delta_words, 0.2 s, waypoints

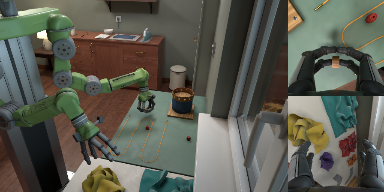R -160 609 607, 48 82 -31, 69 -57 -44, 126, tips 18 -74 147, 18 74 147, -18 74 147, -18 -74 147. L 24 797 1205, 15 98 -14, -74 2 -68, 0, tips 18 8 131, 18 -5 131, -18 -15 131, -18 15 131. Base. Camera 1638, 0 49 87, 100 0 0

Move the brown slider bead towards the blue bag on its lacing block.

R down 1 tipaway 0t500500500i500500500m500500500r500500500 L right 25 away 40 tipnear 2 ccw 18 tipright 2t500498498i500504498m500504499r500496499 B500500500
